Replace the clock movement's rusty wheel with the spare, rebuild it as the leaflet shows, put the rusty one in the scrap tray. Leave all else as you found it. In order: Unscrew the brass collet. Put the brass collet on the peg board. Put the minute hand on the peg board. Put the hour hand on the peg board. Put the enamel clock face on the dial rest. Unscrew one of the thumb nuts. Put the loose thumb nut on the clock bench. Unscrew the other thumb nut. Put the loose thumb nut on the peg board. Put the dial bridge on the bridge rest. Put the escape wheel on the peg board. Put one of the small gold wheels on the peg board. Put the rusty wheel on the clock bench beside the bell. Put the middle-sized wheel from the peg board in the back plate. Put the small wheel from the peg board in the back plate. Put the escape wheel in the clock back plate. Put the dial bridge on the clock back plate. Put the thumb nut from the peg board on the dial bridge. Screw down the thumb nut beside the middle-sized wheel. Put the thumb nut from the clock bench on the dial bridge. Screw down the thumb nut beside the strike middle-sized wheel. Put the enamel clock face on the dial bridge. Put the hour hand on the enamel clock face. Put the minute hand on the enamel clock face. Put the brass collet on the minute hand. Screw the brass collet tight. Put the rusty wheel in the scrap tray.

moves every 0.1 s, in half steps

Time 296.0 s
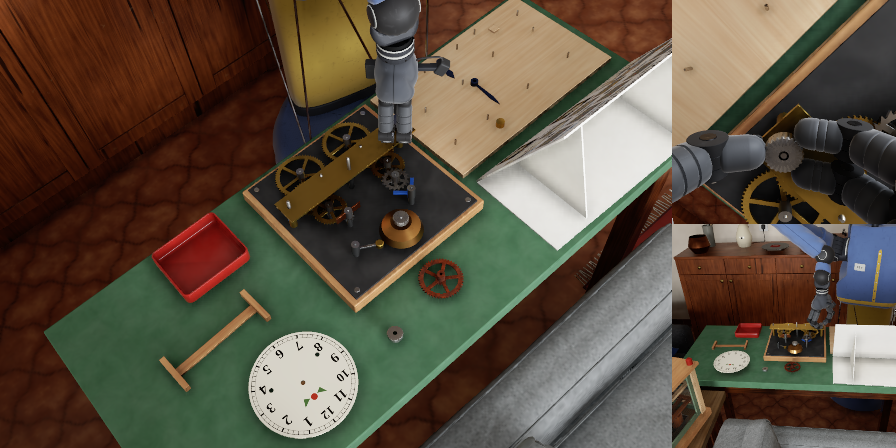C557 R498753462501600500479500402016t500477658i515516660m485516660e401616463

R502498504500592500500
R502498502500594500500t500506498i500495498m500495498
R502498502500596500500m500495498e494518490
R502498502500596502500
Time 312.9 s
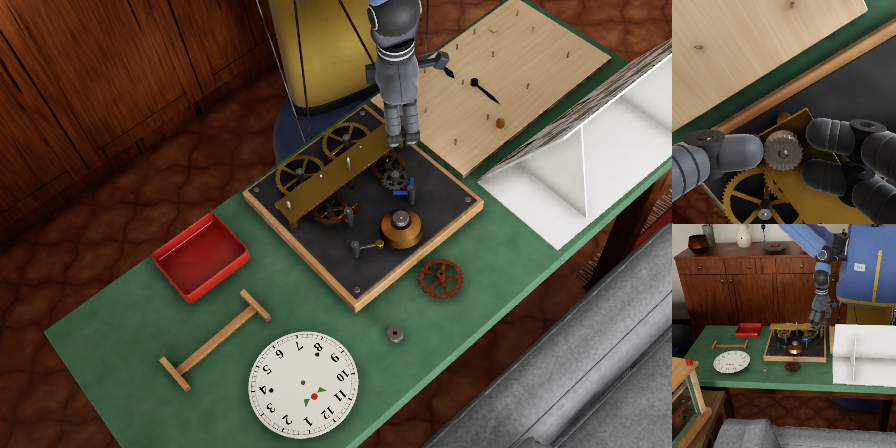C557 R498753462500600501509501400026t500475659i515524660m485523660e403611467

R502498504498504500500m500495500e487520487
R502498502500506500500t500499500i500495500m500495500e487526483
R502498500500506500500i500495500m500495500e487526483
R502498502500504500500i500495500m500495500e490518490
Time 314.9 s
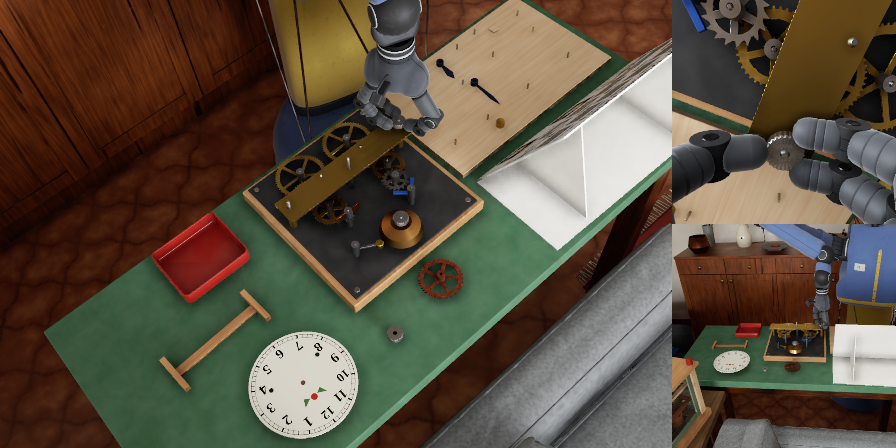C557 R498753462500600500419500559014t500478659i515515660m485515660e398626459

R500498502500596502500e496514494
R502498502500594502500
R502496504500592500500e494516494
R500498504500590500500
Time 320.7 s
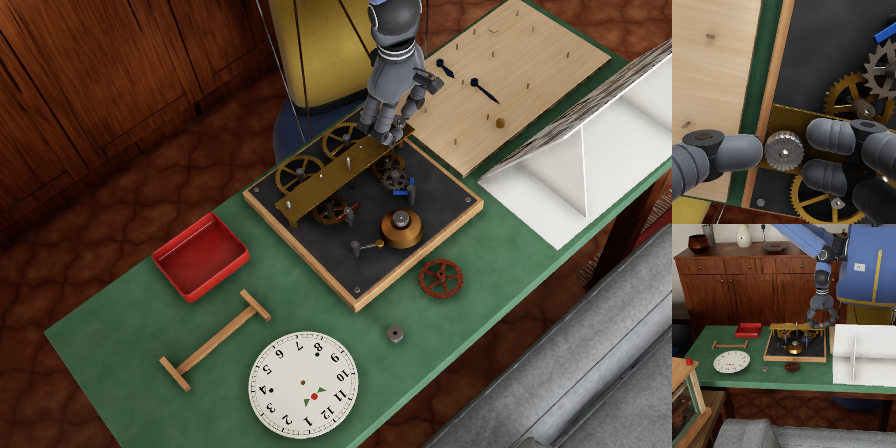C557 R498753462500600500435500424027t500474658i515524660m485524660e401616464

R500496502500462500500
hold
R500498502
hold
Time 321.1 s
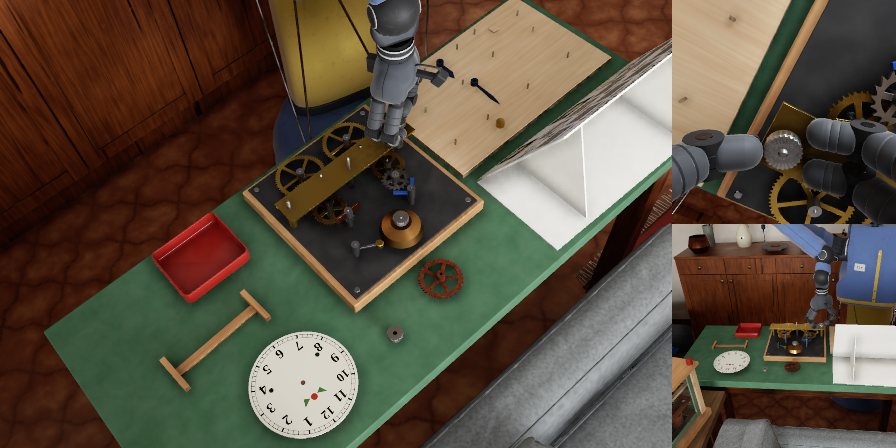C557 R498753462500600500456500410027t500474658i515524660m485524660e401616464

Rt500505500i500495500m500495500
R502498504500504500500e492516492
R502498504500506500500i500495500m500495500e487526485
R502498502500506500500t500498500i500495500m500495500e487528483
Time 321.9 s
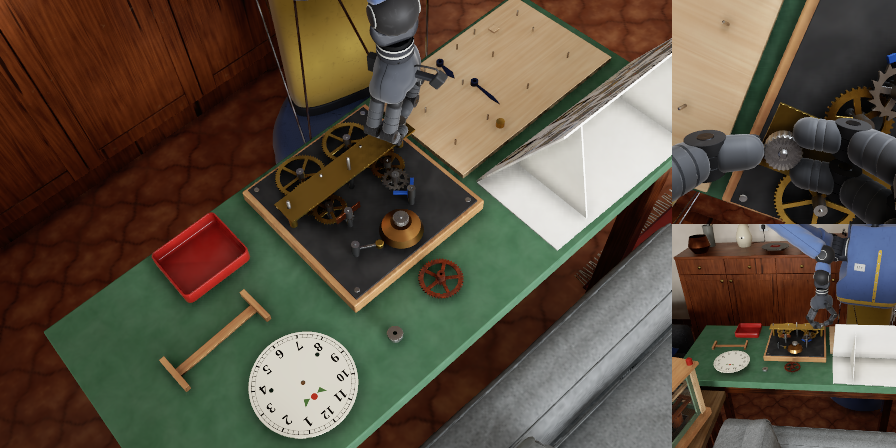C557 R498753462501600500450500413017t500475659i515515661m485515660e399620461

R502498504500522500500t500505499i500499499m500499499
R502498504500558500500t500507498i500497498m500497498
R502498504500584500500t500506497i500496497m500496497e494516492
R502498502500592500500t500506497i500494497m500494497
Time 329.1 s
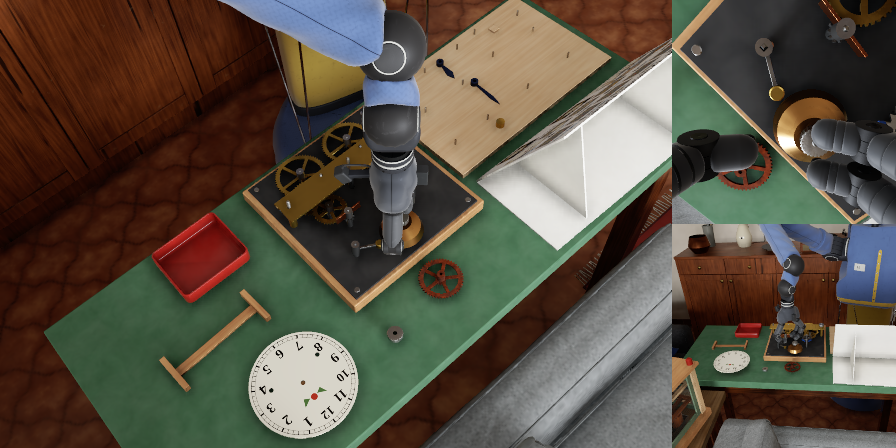C557 R494750408500600501510499599034t500471658i515527660m485527660e406623459

R497514438498416500500e538500496
R495516440500416500500e542502496
R495518438498416500500e546504494
R497520438498416498500e548506494
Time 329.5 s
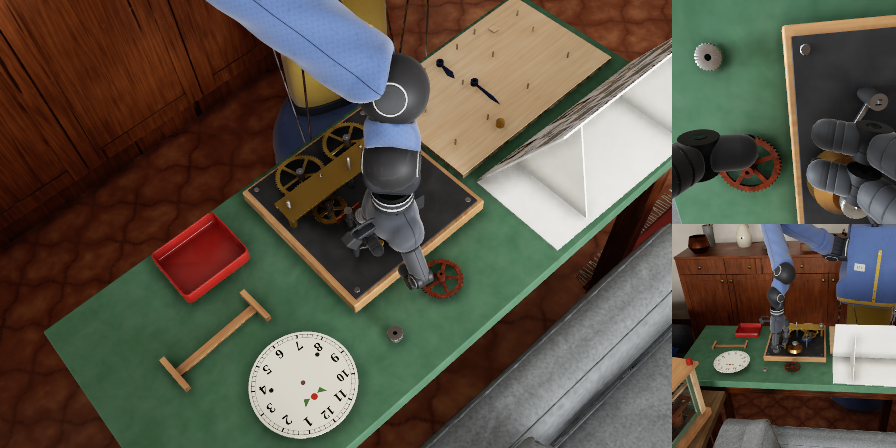C557 R493755392499600501441499581034t500471658i515527660m485527660e416622458

R497520440498416498500e544516490
R497520442498418500500e533532481
R496520444498420500500e525544475
R498522446498424498500e523548475
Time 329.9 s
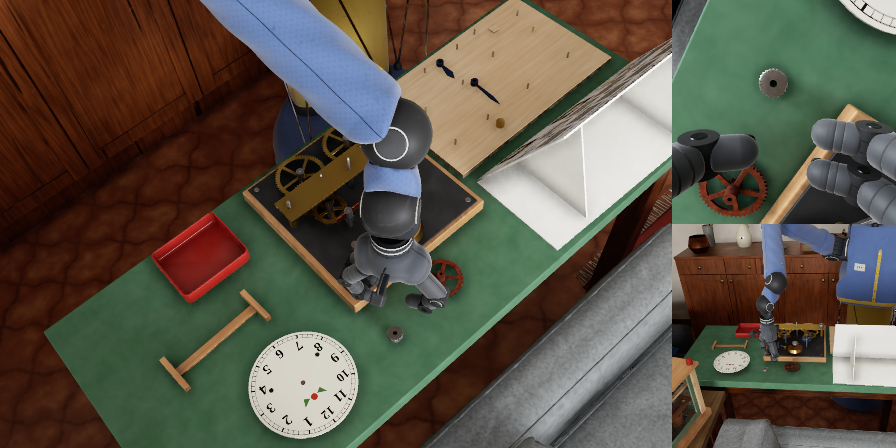C557 R492760378500600501405499530034t500471658i515527660m485527660e424627455

R498518454498438498500e515550477
R499510468498454500500e507548478
R499502486498474500500e503530486
R500498498e504516492
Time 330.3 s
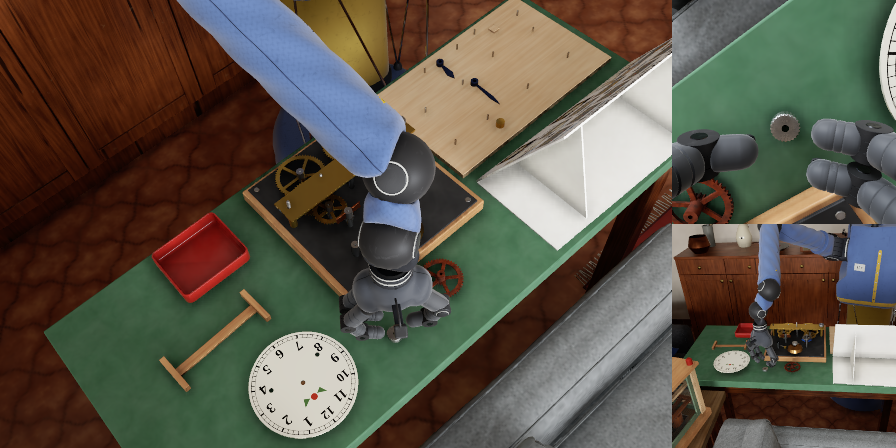C557 R492764371500600501400500495033t500471658i515527660m485527660e425634452

hold
hold
R502512502e501528488
R504528504e493548480
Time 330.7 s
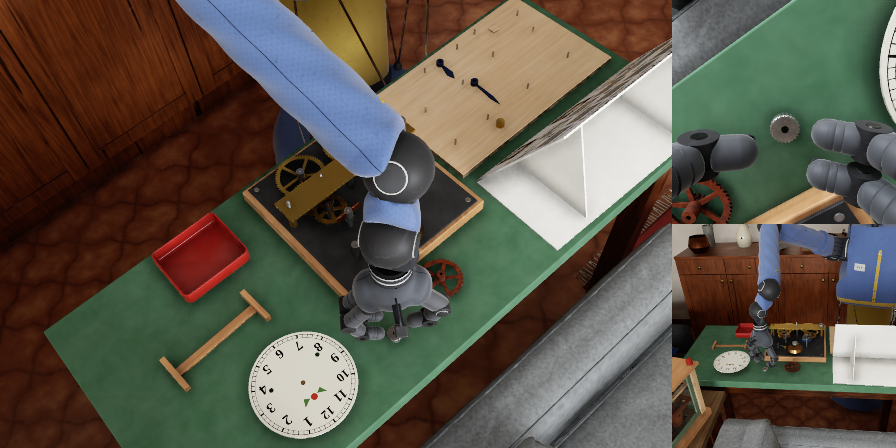C557 R492764370500600500400500494034t500471658i515527660m485527660e424636451

R504532504e491554478
R502526502e493548482
R502524504e495544484
R502522504e497542486
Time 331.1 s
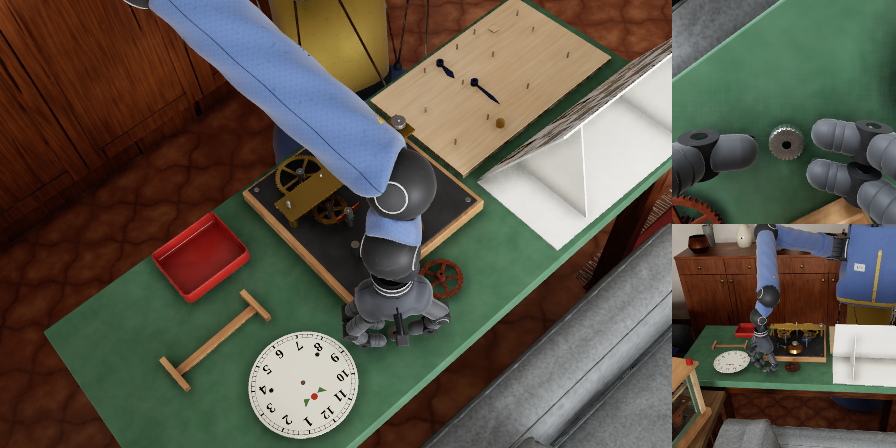C557 R492772371500600501400500494033t500471658i515527660m485527660e421645448

R502514502e498532490
R502506502e500530490
R500500502e498526492
R500500504e498522494
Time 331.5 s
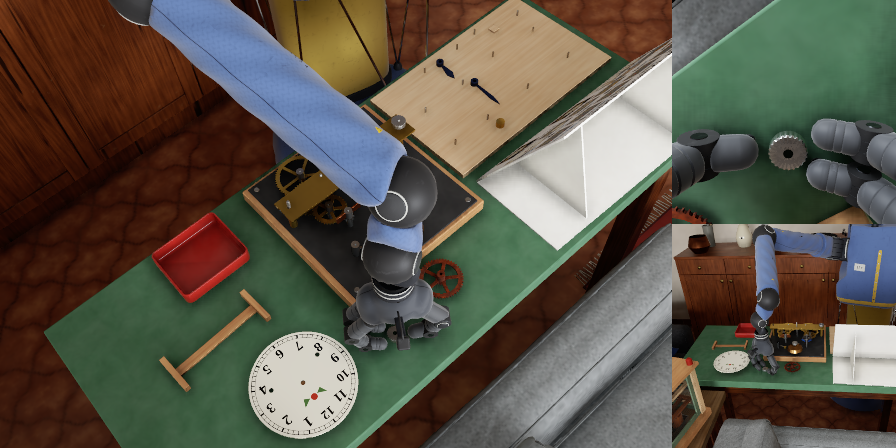C557 R492774370500600500400500494033t500471658i515527660m485527660e420650446

Re502518494
hold
hold
hold
Rt500505500i500495500m500495500
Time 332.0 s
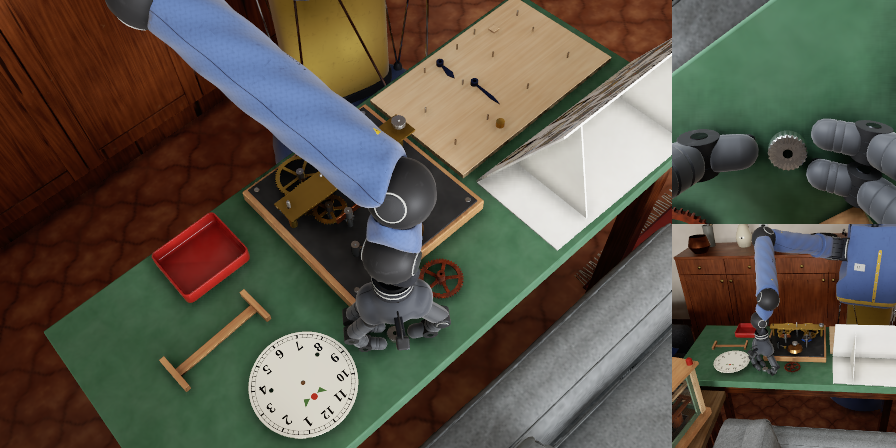C557 R492775371500600500400500494033t500471658i515527660m485527660e419651446

R500496502e504518494
Rt500505500i500495500m500495500e502520494
R500498502t500503500i500495500m500495500
Ri500495500m500495500
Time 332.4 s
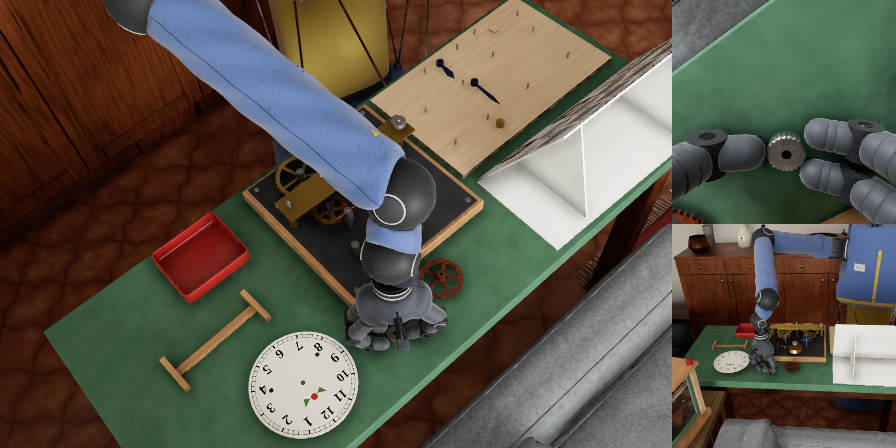C557 R492775370500600500400500494023t500476658i515522660m485522660e418652445

Rt500502500i500495500m500495500
Rt500503500i500495500m500495500
Rt500504500i500495500m500495500
Rt500499500i500499500m500499500
Rt500501499i500499499m500499499
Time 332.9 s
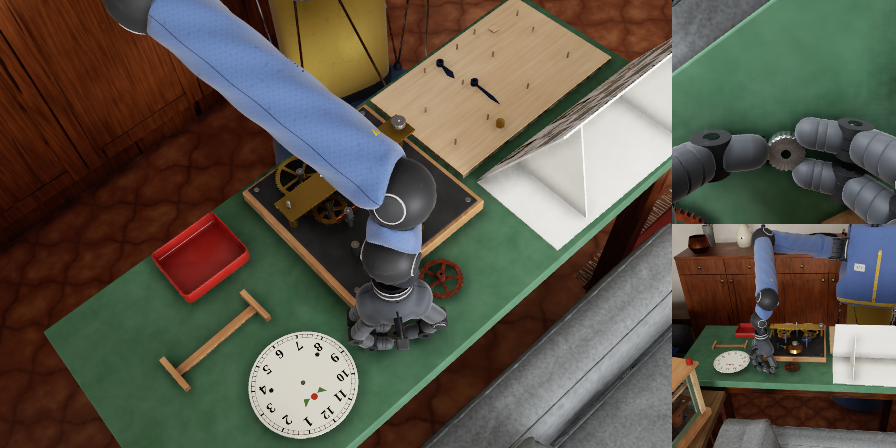C557 R492775370500600500400500494017t500478659i515517661m485517661e418652445

Rt500503498i500498498m500497498
Rt500504498
Rt500505498i500497499m500496498
hold
Ri500497499
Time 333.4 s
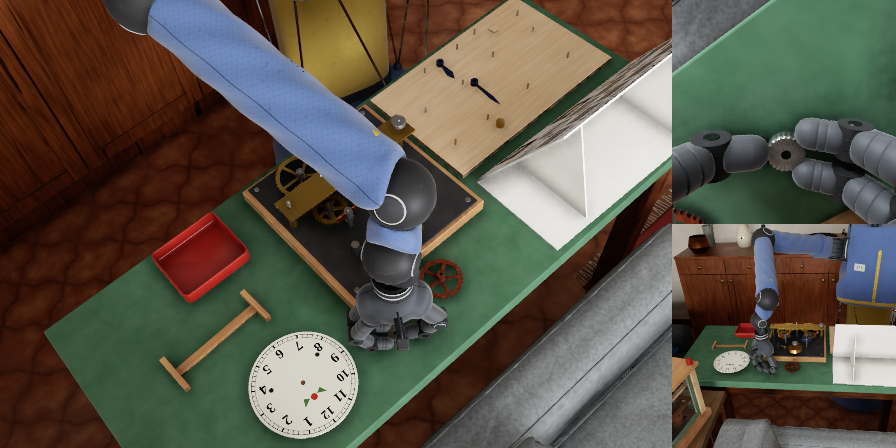C557 R492775370500600500400500494015t500479658i515516660m485517660e418652445

hold
hold
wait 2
R500498502
hold
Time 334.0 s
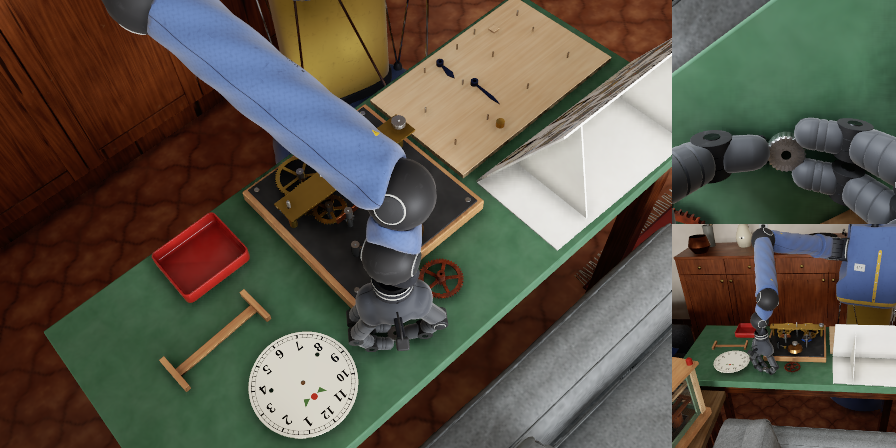C557 R492775370500600500400500494015t500479658i515516660m485517660e418652445

R500500502
hold
hold
R502482502e500514496
R502466504e494510498
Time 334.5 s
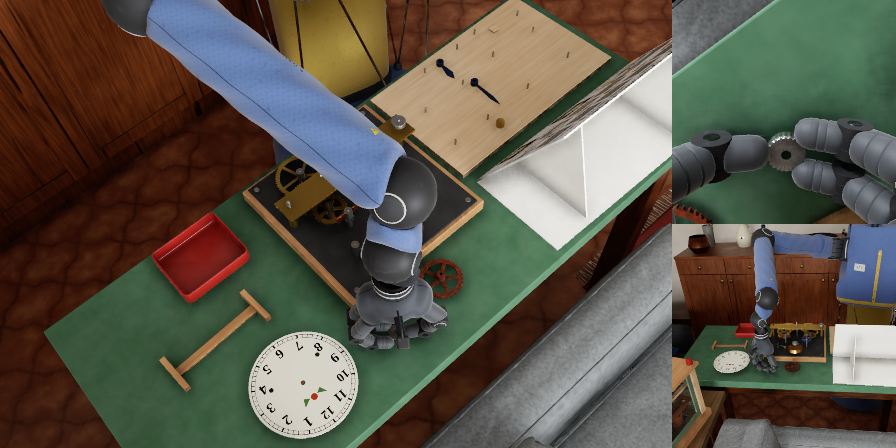C557 R492773370500600500400500494015t500479658i515516660m485517660e418653445

R494458510500498500500e488498501
R485456521500494500500e478486505
R468458543500480500500
R453460564500468502500
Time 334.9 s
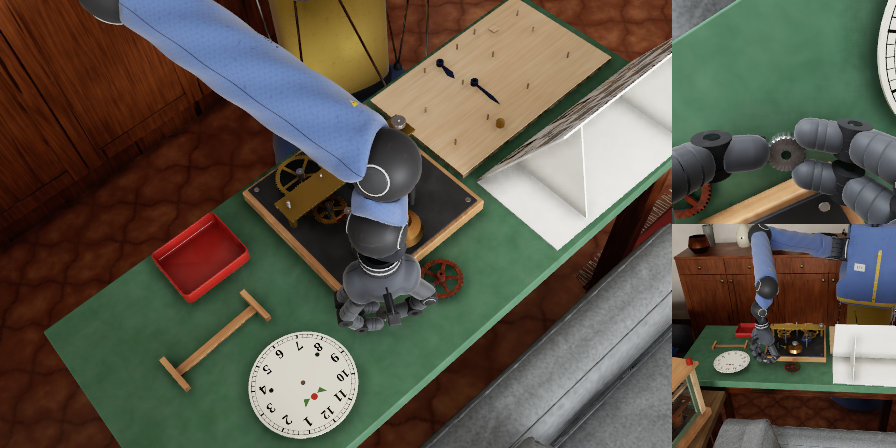C557 R486764377500600500401500484015t500479658i515516660m485517660e410648447

R443460574500460502500
R441458577502456500500
R438458579502456500500
R439458577502456500500
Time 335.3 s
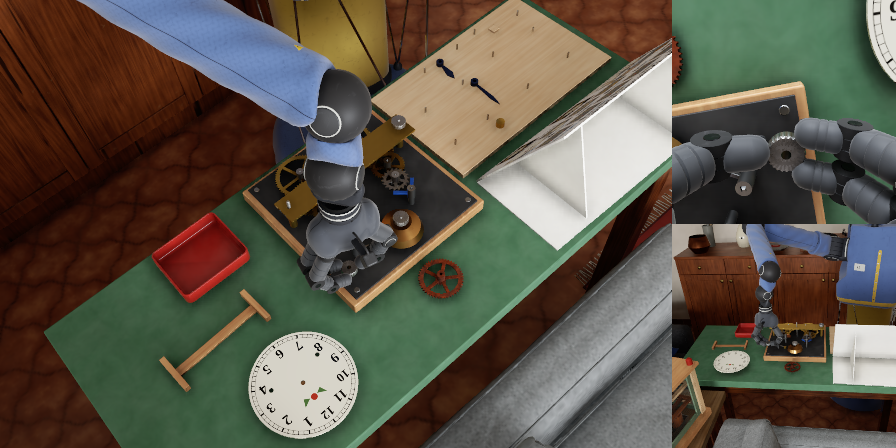C557 R473756394500600499412500453015t500479658i515516660m485517660e390639454

R439456577504456500500e426468537
R440456579504456502500
R440456579502456502500
R441458577502458502500
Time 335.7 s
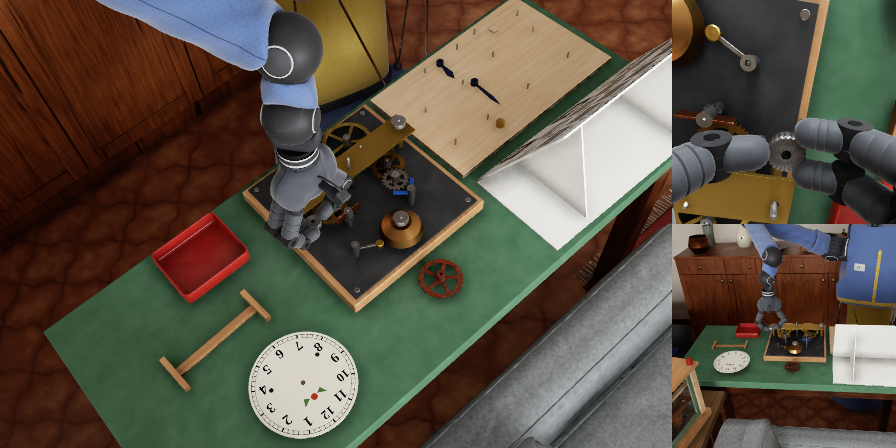C557 R462748408500600499430499429015t500479658i515516660m485517660e371632464

R445462570504462500500
R455472558504468500500e448490534
R470492541502480502500
R485510525502490502500
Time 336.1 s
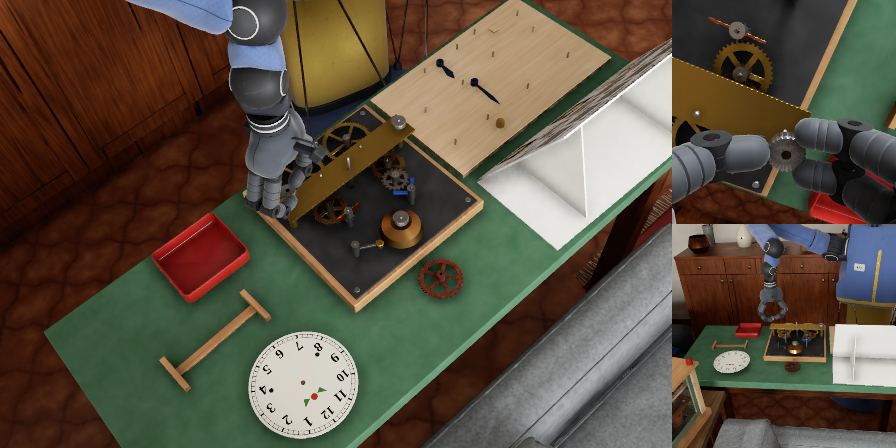C557 R451743421501600499449499414015t500479658i515516660m485517660e359630471

R493522512
R498524506
R500512504
R500500502
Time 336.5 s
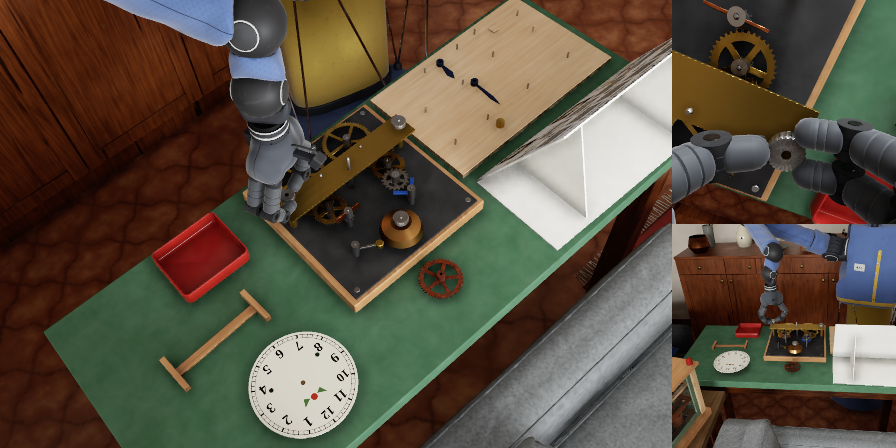C557 R450748422500600500450500414015t500479658i515516660m485517660e358632471

hold
hold
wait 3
R502500502
R502502502
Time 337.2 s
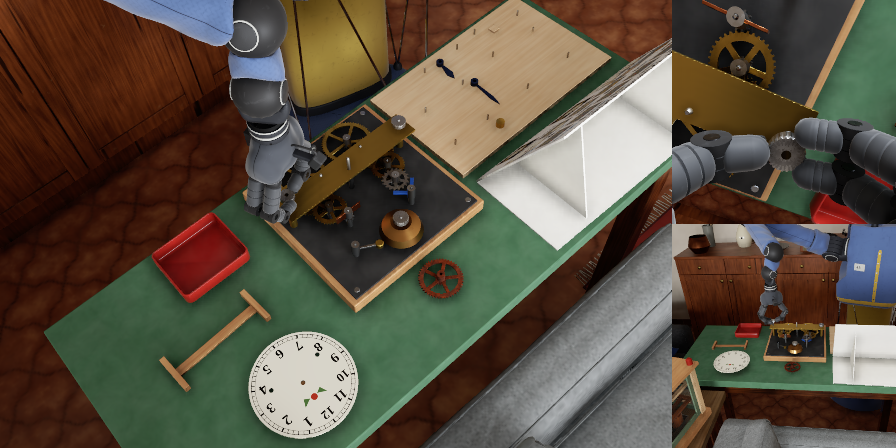C557 R450748422500600500449500414015t500479658i515516660m485517660e358633470

R502502502
R500502504
R500502504
R502502502
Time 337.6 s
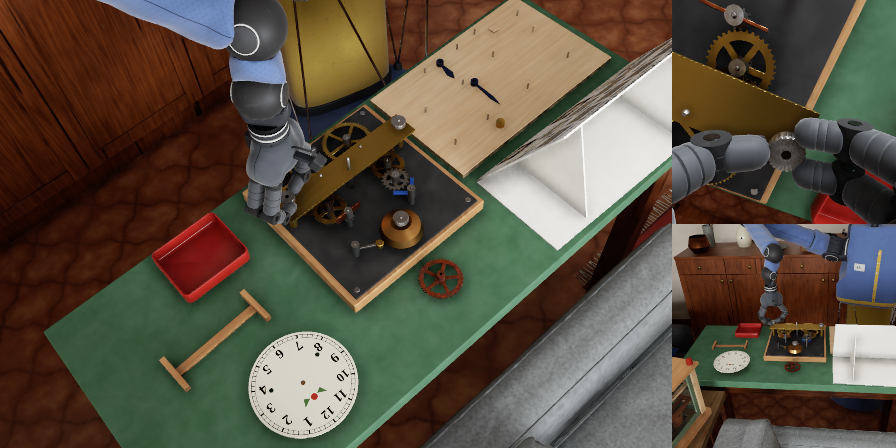C557 R450749422500600500449500414015t500479658i515516660m485517660e358633470

R502502502
R502504504
R502504504
R502502502
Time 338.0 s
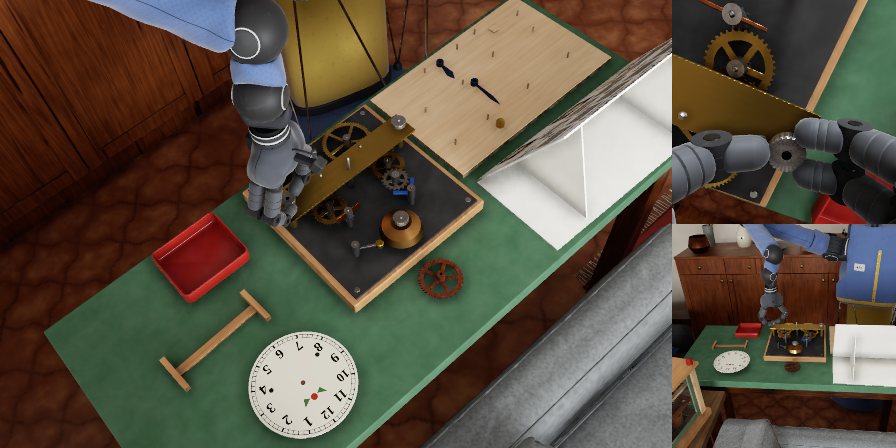C557 R450750422500600500449500414015t500479658i515516660m485517660e358634470

R502504502
R502504504
R502502504
R502500502
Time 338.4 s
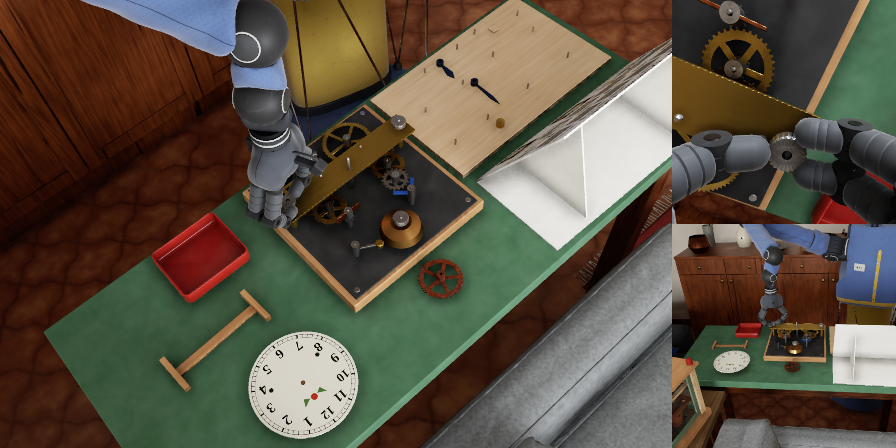C557 R450752422500600500449500414015t500479658i515516660m485517660e358635469

hold
hold
R502498504500502500500t500504498i500496498m500494498
R502498504500510500500
R502498502500544500500
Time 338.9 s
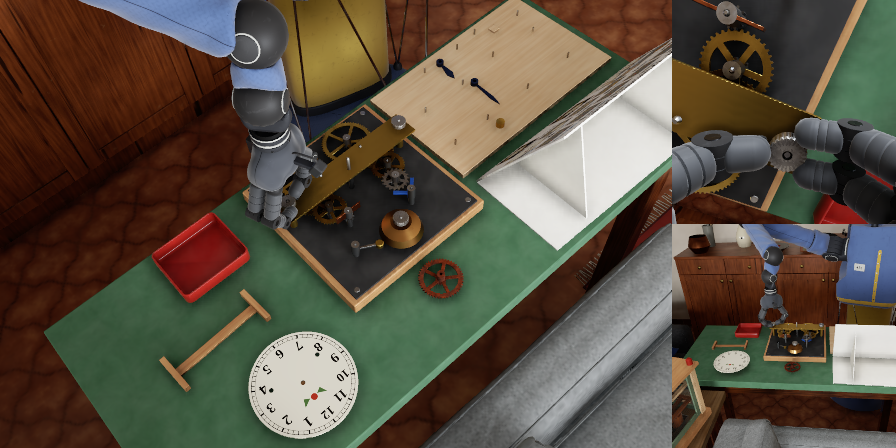C557 R450752422500600500447501415014t500480658i515516660m485517660e358635469

R502498502500580500500t500504498e498512496
R502498504500594502500
R502498504500596502500
R502498504498596500500e492518496
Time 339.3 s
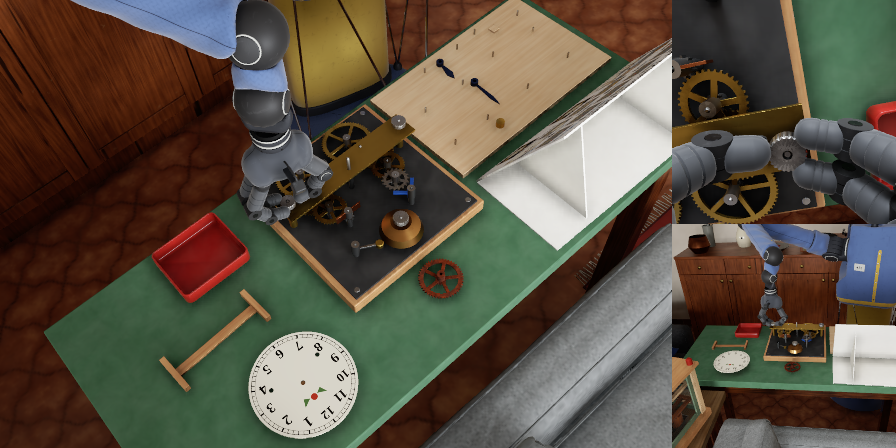C557 R450752422500600501406500466014t500480658i515516660m485517660e357638468

R502498504498596500500
R502498506500596500500
R502498506500598500500e496514496
R502498506500596502500
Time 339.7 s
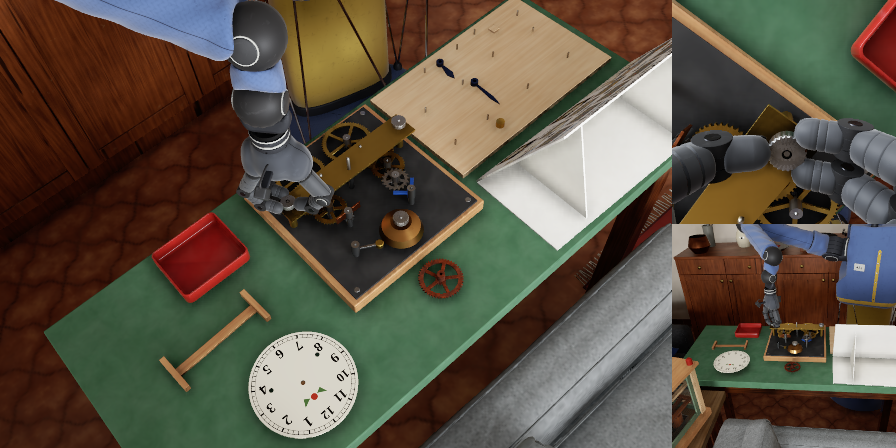C557 R450752421501600500408500538014t500479658i515516659m485516660e356640468

R502498506500594502500
R502498506500592500500e494518496
R502498508498592500500
R504498508498592502500
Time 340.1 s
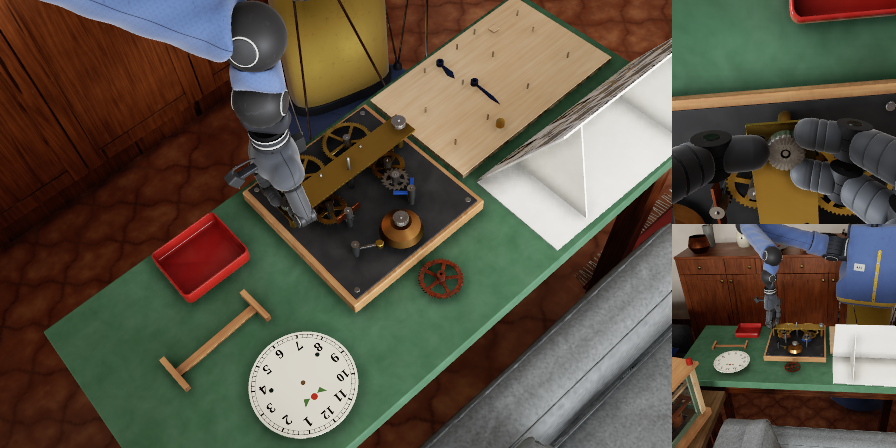C557 R450752421500600500455500589014t500478658i515515659m485515660e355643467

R504498506500592502500e500514494
R504498506500592500500
R504498506500594500500e496510498
R504498506500594500500
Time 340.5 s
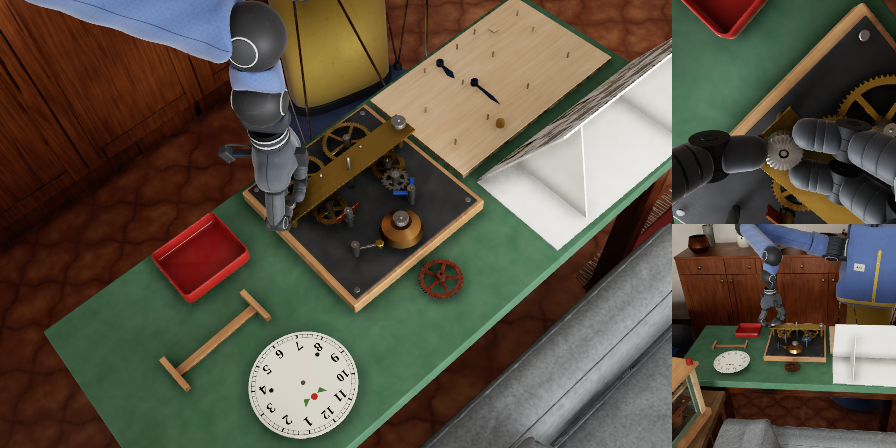C557 R450752422501600500525500597014t500478658i515515659m485515660e354645467

R506498506500594502500
R504498506500594502500e500514494
R506496504500594502500
R506498506500592500500e500512496
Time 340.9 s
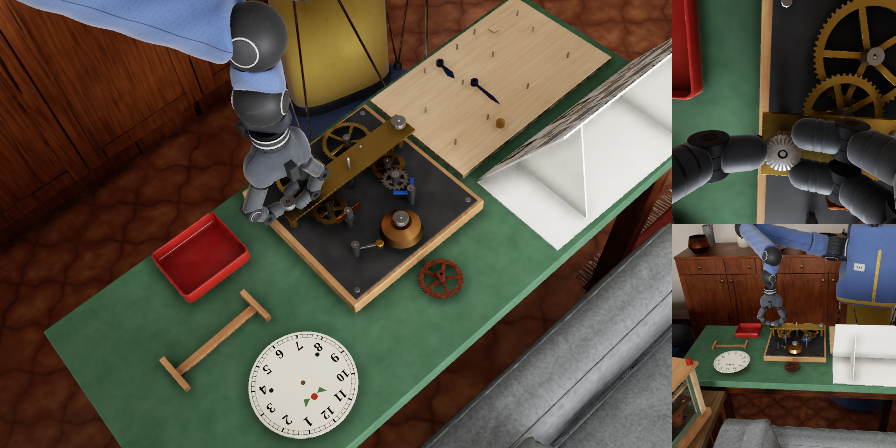C557 R450752422500600500582500557015t500477658i515514659m485514660e354647466

R504498506500592500500
R504496504500592502500i500499500m500498499
R504498504500592502500e500510496
R506498504498592500500e500496502
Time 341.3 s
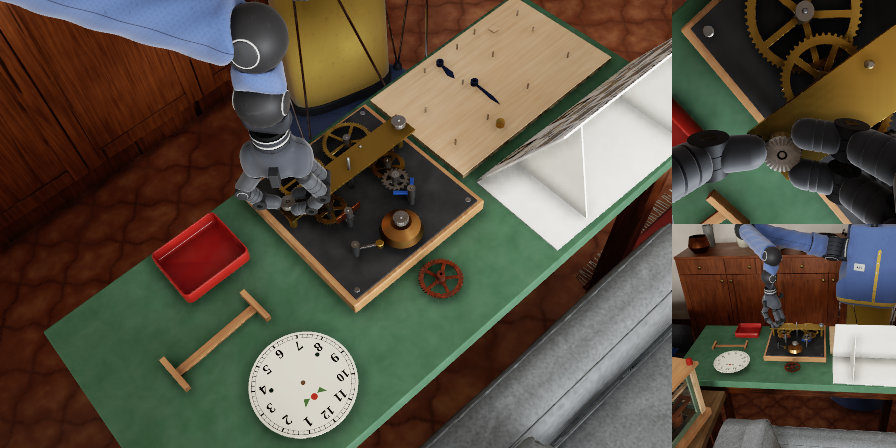C557 R450752422500600501599500490015t500477659i515514659m485514660e354649465

R504496506498590500500e504484504
R504496504500588500500
R504498504500590500500e500504498
R504498504500592500500
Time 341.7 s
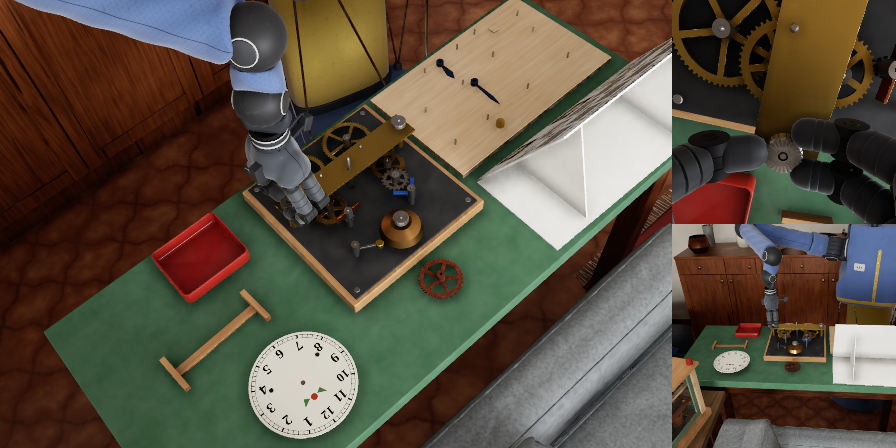C557 R450752422500600500576500435015t500478659i515514659m485515660e354647466

R504496504500592502500
R504498504500592502500e500512496
R504498504500580500500
R504496504500544500500
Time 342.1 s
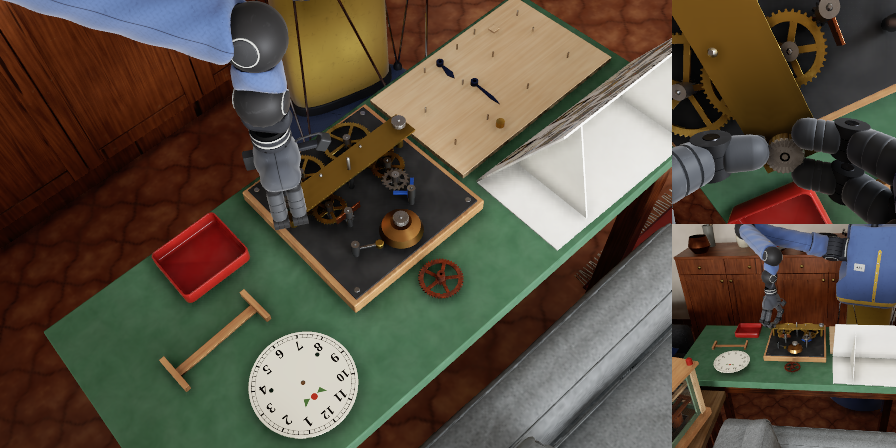C557 R450752422500600500511500401014t500479658i515514659m485517660e353650465

hold
hold
R502496502500500500500
hold
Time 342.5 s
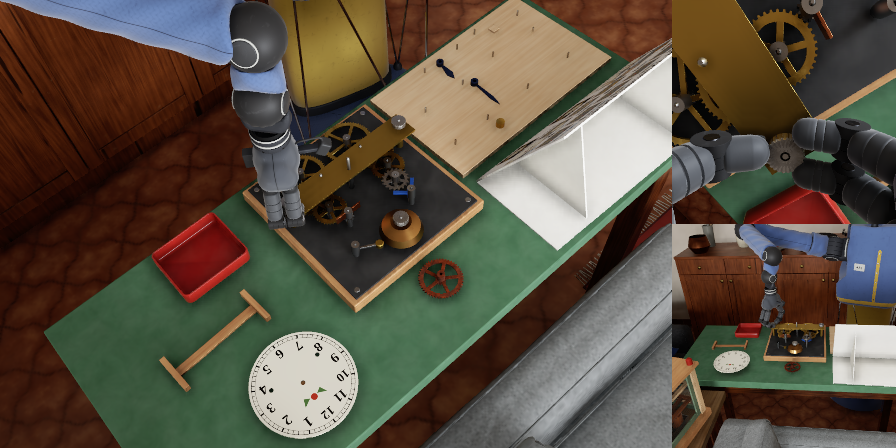C557 R450752422500600501505501400014t500479658i515515659m485517660e353650465

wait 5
Rt500506497i500499500m500494497
hold
Rt500503499m500497499
R502498502500496500500t500501500i500499500m500499500e500494502
R502498502500494500500t500499500i500501500m500501500e506486502
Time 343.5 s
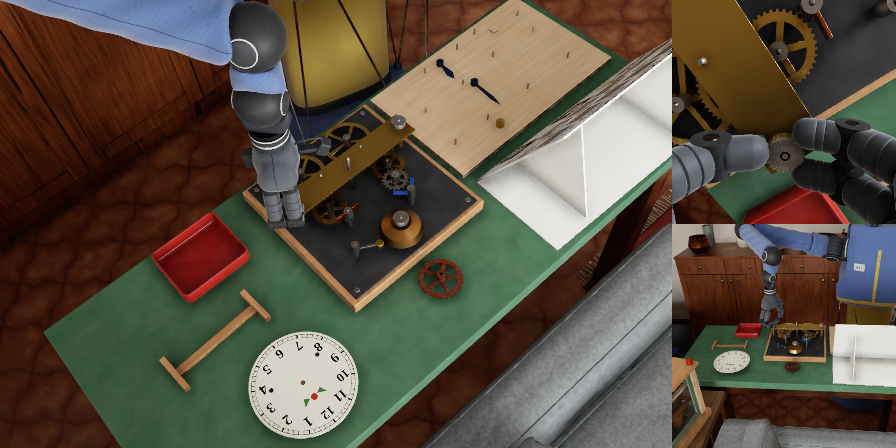C557 R450752422501600501506500400015t500478659i515515660m485517660e353649466

R502498502500492502500t500497500i500503500m500503500e506484502
R502498502500478500500t500496499i500504500m500504500e502486504
R502498502500444500500t500495500i500508500m500507500
R500496502498418500500e502494502
